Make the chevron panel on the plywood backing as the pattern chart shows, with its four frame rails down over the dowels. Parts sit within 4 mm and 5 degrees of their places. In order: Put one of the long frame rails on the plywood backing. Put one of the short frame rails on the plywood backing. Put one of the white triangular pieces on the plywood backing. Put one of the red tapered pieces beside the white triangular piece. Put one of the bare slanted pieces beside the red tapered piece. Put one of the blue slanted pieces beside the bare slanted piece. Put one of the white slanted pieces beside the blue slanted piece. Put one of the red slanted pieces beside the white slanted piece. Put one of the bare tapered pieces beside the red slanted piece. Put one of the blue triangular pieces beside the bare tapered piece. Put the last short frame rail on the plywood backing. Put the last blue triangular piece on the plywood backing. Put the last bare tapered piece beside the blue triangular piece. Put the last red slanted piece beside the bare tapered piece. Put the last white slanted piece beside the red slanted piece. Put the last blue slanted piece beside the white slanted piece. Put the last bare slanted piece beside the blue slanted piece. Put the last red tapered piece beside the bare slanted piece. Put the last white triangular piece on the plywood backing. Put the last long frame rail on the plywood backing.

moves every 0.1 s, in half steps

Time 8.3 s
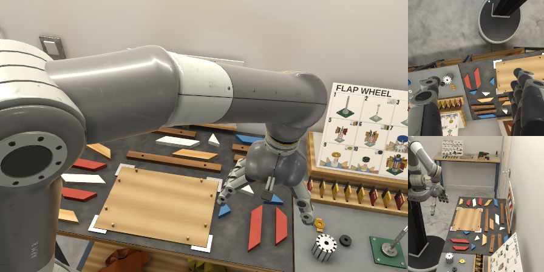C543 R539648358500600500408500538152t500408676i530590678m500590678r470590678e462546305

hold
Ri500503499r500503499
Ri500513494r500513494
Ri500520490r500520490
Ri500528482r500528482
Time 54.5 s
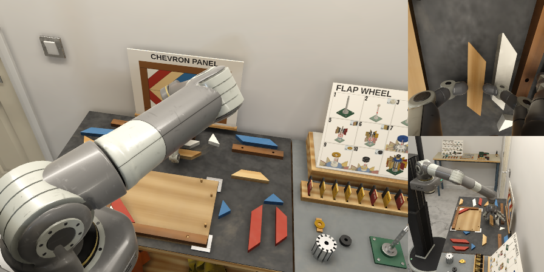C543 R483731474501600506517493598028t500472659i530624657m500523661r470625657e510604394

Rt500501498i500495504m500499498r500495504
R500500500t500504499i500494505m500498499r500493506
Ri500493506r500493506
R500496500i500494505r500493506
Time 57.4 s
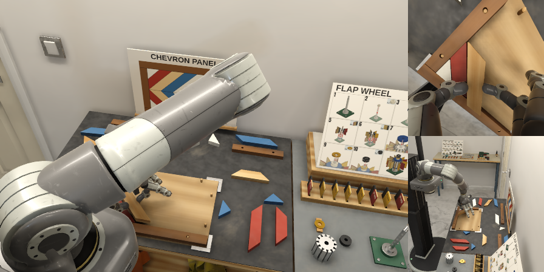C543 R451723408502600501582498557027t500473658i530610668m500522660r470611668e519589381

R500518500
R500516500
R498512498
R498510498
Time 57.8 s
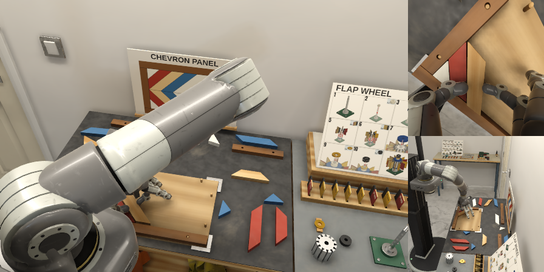C543 R451727408502600501582498558027t500473658i530610668m500522660r470611668e519592382

R498506498502500500500
R497502497
hold
hold
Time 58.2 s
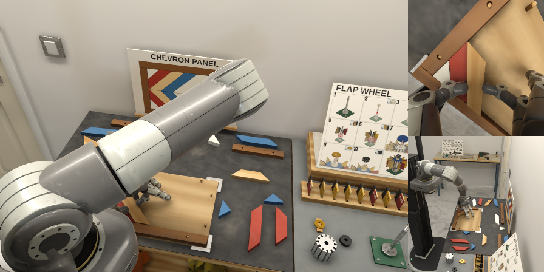C543 R450727408502600502582497557027t500473658i530610668m500522660r470611668e519593383

hold
Rt500501499m500498499
Rt500501500m500499500
R500498500t500498500m500502500
Rt500497500m500503500
Rt500495500m500505500
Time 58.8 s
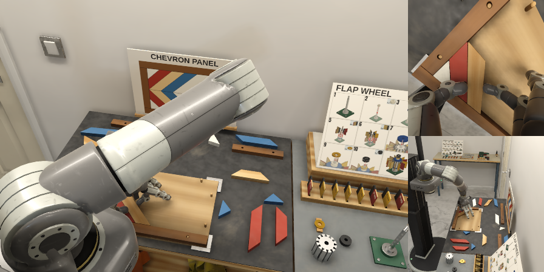C543 R450727408502600502582497557030t500471658i530610668m500524660r470611668e519593382

Ri500507495m500507500r500506495
Ri500510493m500505500r500510493
Ri500512492r500511492
Ri500509493r500508494
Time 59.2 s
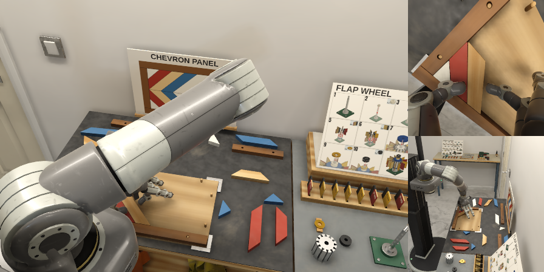C543 R450727408502600502582497557039t500468658i530621660m500530660r470622660e519593382

Ri500505496r500504496
R497488507r500502498
R493464516500498500500i500505496
R478456542500492500500
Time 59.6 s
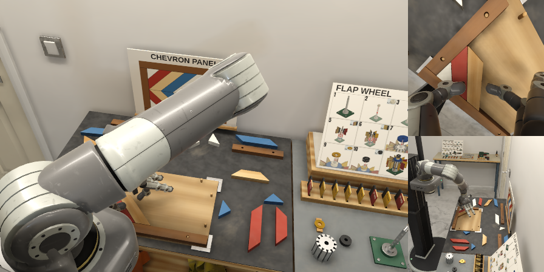C543 R449722410502600502581497559039t500467658i530623659m500530660r470624657e518590382

R460466580500482500500i500504497
R445482608500476500500
R441494617500472498500e437512567
R443498617500468498500e434520563
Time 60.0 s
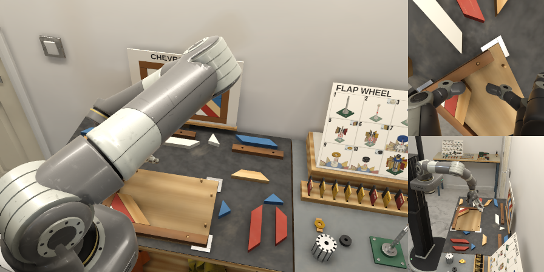C543 R437719434502600502568497573039t500467658i530624657m500530660r470624657e507588395

R443498615502466500500e433520557
R443498615504466499500e430524554
R443500615504464499500
R443500617504464499500
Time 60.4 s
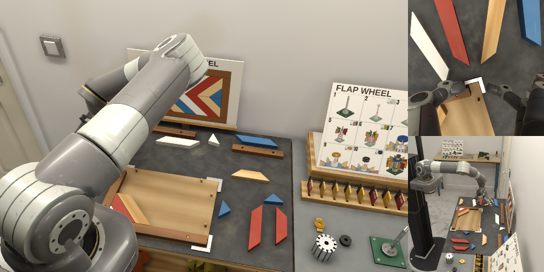C543 R424719460502600504545496589039t500467658i530624658m500530660r470624657e491593407

R443500617504464499500
R445500614504466499500e422540537
R446500612504470501500e419546534
R451506605504474501500e414546529
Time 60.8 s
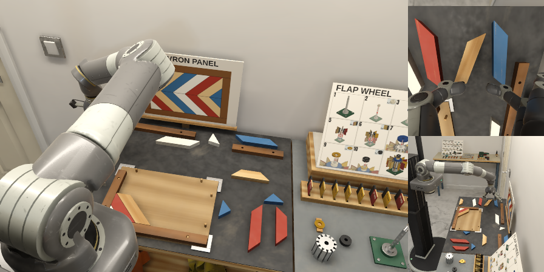C543 R412719486501600505522495598039t500467658i530624658m500530660r470624657e472602416

R457516593504480499500
R464524579504484499500
R477532554504490499500
R489536527504496499500
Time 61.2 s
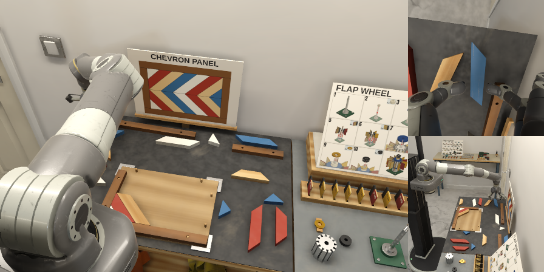C543 R404724500500600504512496599039t500467658i530624658m500530660r470624657e452614420

R499528513
R501516504
hold
hold
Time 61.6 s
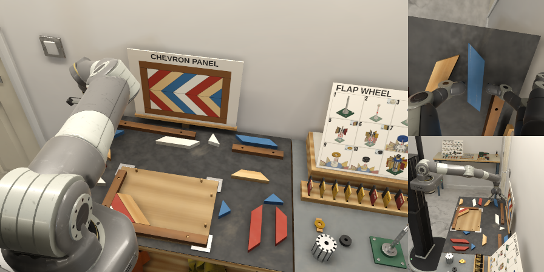C543 R404728501500600506511494599039t500467658i530624658m500530660r470624657e450618420

hold
hold
hold
R502512502t500506500m500495500
R504522501
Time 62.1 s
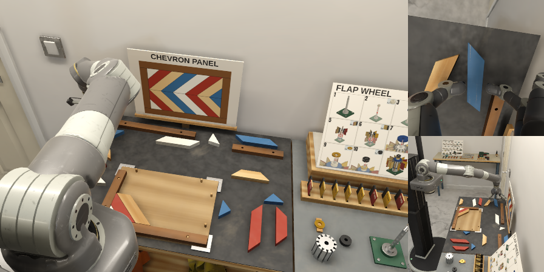C543 R404729501500600506511494599038t500468658i530624658m500529660r470624657e449618420

R502518500m500495500
Rt500503500m500495500
Rt500498500m500495500
Rm500495500
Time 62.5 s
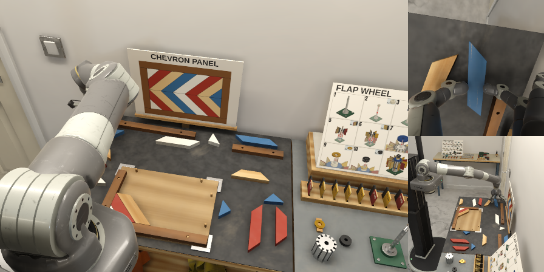C543 R404731501500600506511494599027t500473658i530624658m500523661r470624657e449620420

Rt500499499i500500499m500498499r500499501
Rt500502499i500497502r500495504
Rt500504499i500496503m500498499r500493506
Ri500498502r500493506
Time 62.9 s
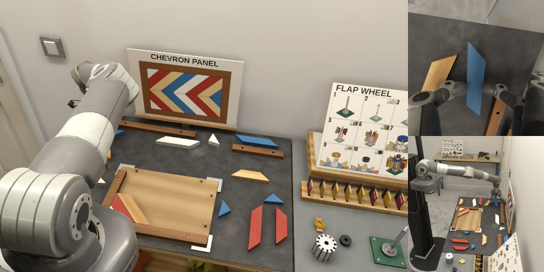C543 R404731501500600506511494599027t500472658i530619662m500522660r470622659e449620420

R500496500i500501500m500497499r500492506
R500472500i500501499r500495504e514482499
R503448495e529464500
R519440473500504500500i500498502r500497502e555444498
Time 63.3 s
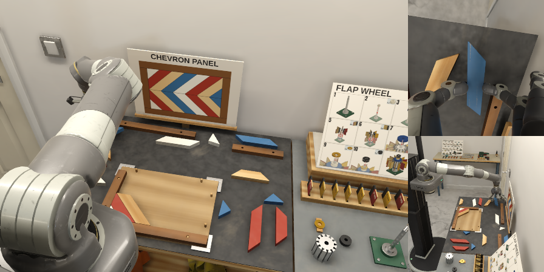C543 R404725501500600507511493599027t500472658i530617664m500522661r470614666e452615420

R534446448500510500500i500496502r500498501e582430493
R546460427498514500500e588432483
R556480410498520500500i500499501r500499501e595442474
R564496398496524501500i500498502e595456467
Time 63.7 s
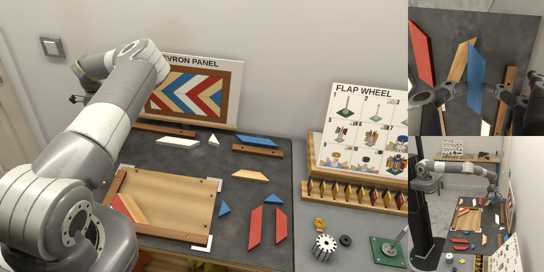C543 R414716486501600507522492597027t500473658i530613666m500522661r470612667e472601416

R567500392496528501500e590460462
R569500391496530501500i500500499r500500499e585462457
R567500392496532501500i500501499r500501499e580468454
R567502392496532501500i500500499r500500499
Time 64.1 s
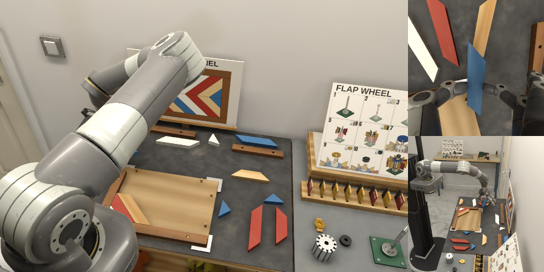C543 R429716462502600506543493590027t500473658i530612667m500522661r470611667e491592406

R567502392496532501500i500498501m500496498r500499500
R566500390494534501500e571478442
R569500391496532501500
R569502391496530501500
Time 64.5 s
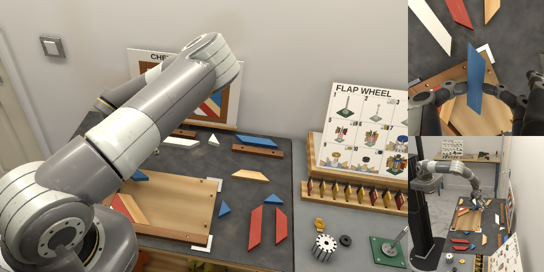C543 R444716437503600504565495576027t500473658i530611667m500522660r470610668e508586393

R567500392496528501500
R564504396498526500500e558486426
R561508403498522500500e555494425
R550514418498516500500
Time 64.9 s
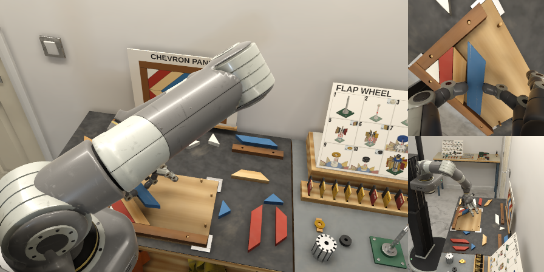C543 R459717414502600503579496562027t500473658i530611667m500522660r470610668e521582376

R533520446498510500500
R516522472498506500500
R506518490
R502512500
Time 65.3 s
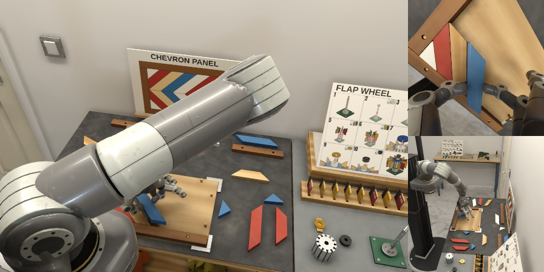C543 R463721406502600502582497557027t500473658i530611667m500522660r470610668e525584371

R500504500
hold
hold
hold
R500510498
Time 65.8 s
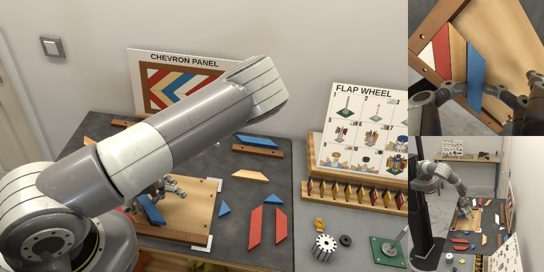C543 R463722406502600502582497557027t500473658i530611667m500522660r470610668e525584371

R498518498498500500500
R498518498
R500516500
R500514498
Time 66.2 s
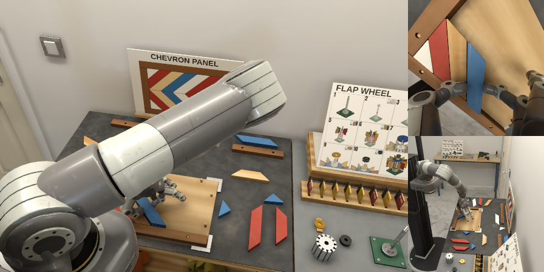C543 R463726406502600501582498558027t500473658i530611667m500522660r470610667e525588373

R500510498
R498504498
R497502497
hold
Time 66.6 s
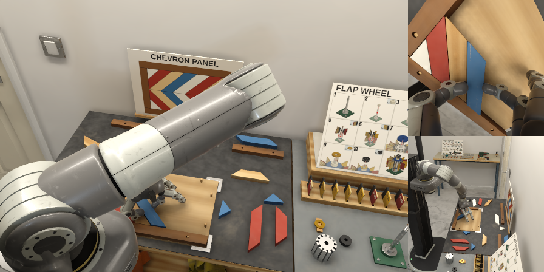C543 R463727405502600501582498557027t500473658i530611667m500522660r470610667e525589373

hold
hold
Rt500501500m500498499
R500498500t500501500m500499500
Rt500498500m500502500
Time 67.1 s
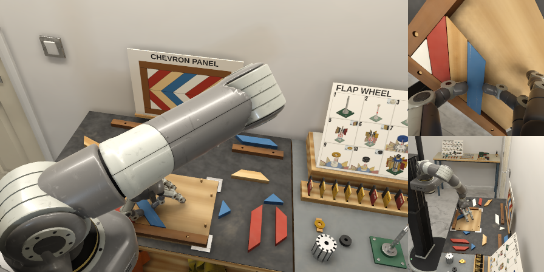C543 R463727405502600501582498557027t500472658i530611667m500522661r470610667e525589373

Rt500497500m500503500
Rt500496500i500501499m500505500r500501499
Rt500498500i500507495r500508495
Ri500510493r500511493
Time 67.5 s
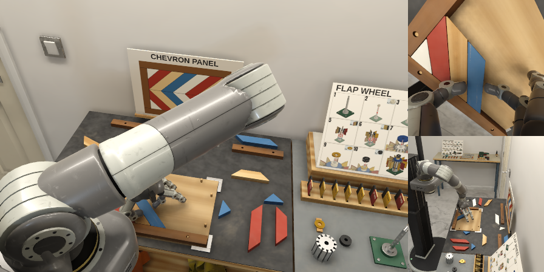C543 R463727405502600501582498557034t500470658i530614665m500527661r470614665e525589373

Rt500501500i500509493r500511492
R501488506500498500500i500508494r500507495
R503466514500496500500r500503497
R510458539498488502500r500505496
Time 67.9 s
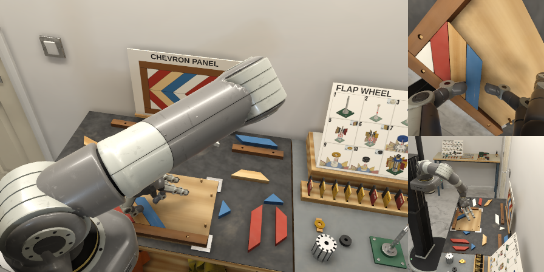C543 R463722407502600501580498560034t500470658i530624657m500527661r470623659e524586372

R519466578495474505500i500501499r500502498e486468509
R524478601493464506500r500501499e472476531
R524492601491460506500e456474550
R523498597493458506500r500503497e454486555
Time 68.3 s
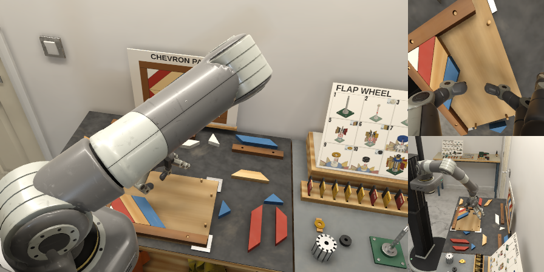C543 R468719429498600496560505580034t500470658i530625657m500527661r470622659e518579379

R521498598493458506500
R525498597493456506500
R525502597493458504500
R523504597492462502500e467548548
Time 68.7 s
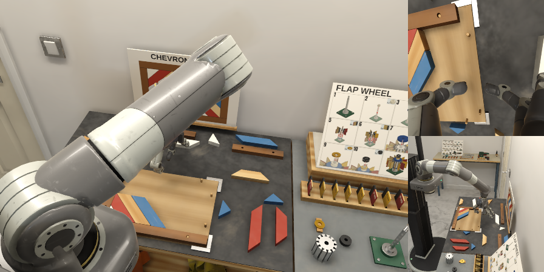C543 R473719448496599489535512593034t500470658i530625657m500527661r470622659e511585390

R519506588494468501500e467548544
R515512562498478500500e471536535
R510514535500488500500e482524520
R505512513e492514510
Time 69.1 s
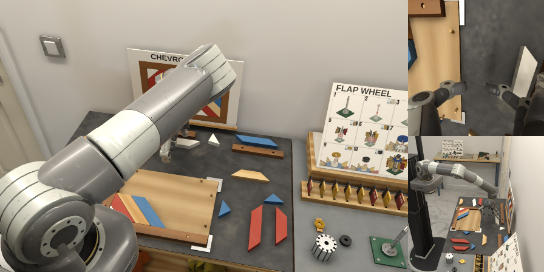C543 R476721462497599485518516597034t500470658i530625657m500527661r470622659e505594397

R501508504e498506502
Re500500500
hold
hold
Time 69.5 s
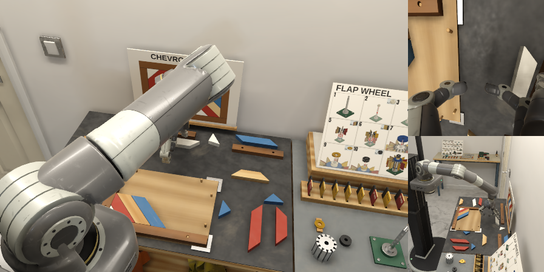C543 R476722463497599485518515597034t500470658i530625657m500527661r470622659e504595398

hold
R504512507t500497500m500503500
R505524515
R504524509
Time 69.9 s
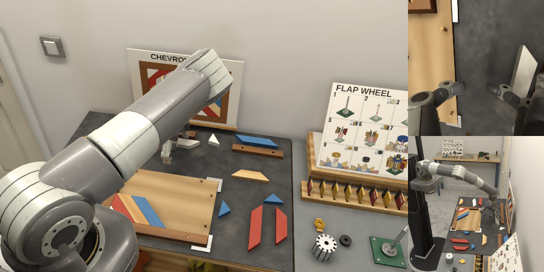C543 R477725465497599485518515597038t500468658i530625657m500530661r470622659e503597399

R500516500
R497508484500500498500
R496500472496500499500r500502498
R493492459492500502500r500502498e514492489
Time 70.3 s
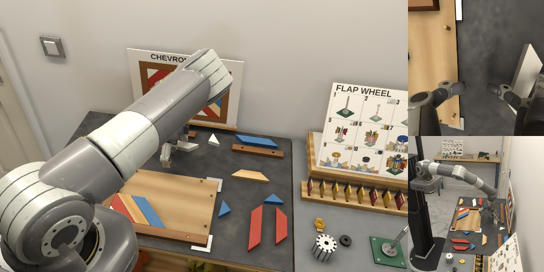C543 R476727460498599483518517597039t500468658i530625657m500530661r470622659e503597399

R491486447488500503500m500500499r500503497
R491490449490500502500
R494494462
R497490486500500500500
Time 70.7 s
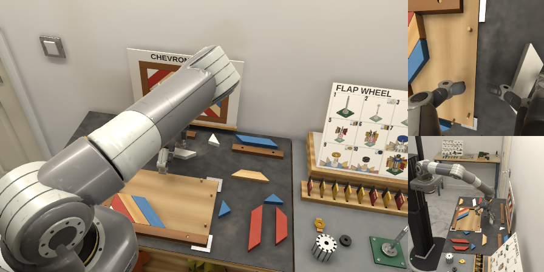C543 R474724451497598479518522596039t500467658i530625657m500530660r470622659e507594396

R503482512506500499500
R509482553518500498500
R515488587528500496500e498498500
R516502595531500493500e497512505
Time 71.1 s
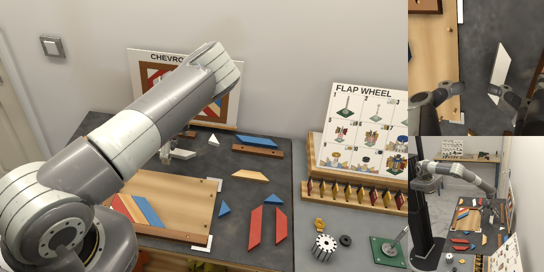C543 R477721465499600494518506598040t500467658i530625657m500530660r470622659e506592396

R515516587529500494500
R508524558520500498500
R504526528510500498500
R502522510
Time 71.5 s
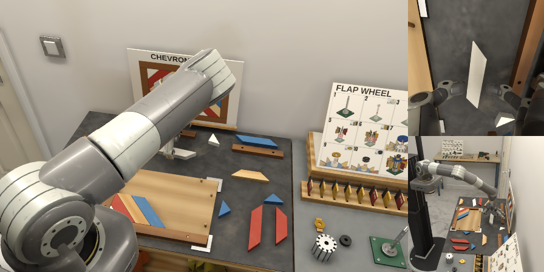C543 R479727475502600505518495598040t500467658i530625657m500530660r470622659e505597398

R501512504
R500506500
hold
hold
hold
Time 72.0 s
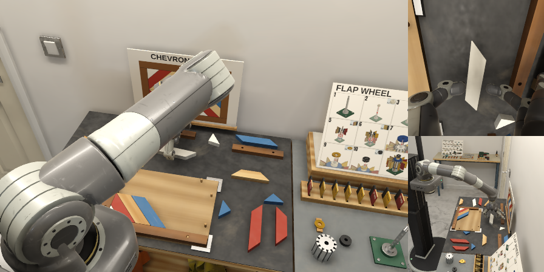C543 R479728476502600506518494598040t500467658i530625657m500530660r470622659e504598398

R500502498500508502500
R498506498500514502500
R498512498502512502500
R498514498
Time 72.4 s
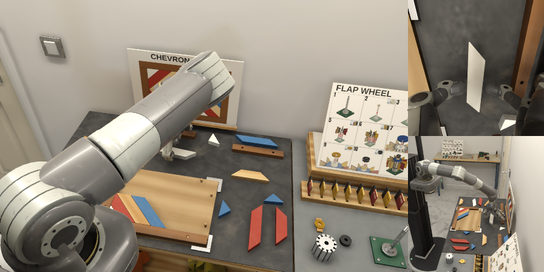C543 R479729476501600506524494597040t500467658i530625657m500530660r470622659e504599398

R500512498500502500500
R502506500
R500502500
hold
R500500500
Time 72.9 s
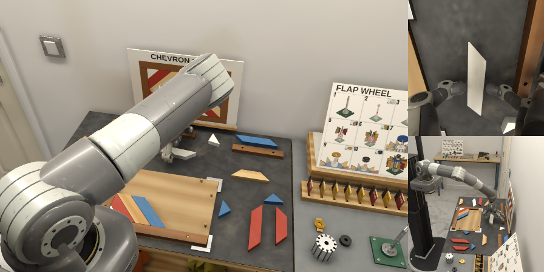C543 R478731475501600507526493596040t500467658i530625657m500530660r470622659e504600399

hold
Rt500505500m500496500r500502498
Rt500506500m500495500
hold
Rt500504500m500495500r500503497
